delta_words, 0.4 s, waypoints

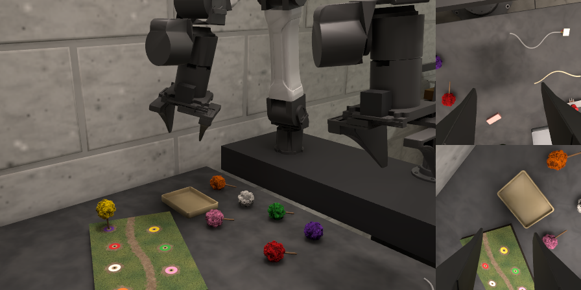R -63 228 780, -22 97 9, 96 23 -16, 58. L 255 203 525, 8 100 -4, 60 -8 -80, 75. Camera 390, 0 31 95, 100 1 0

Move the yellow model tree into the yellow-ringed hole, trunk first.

R left 38 down 21 near 50 tipaway 11 ccw 23 tipleft 4 close 6 L right 15 up 1 near 20 cw 1
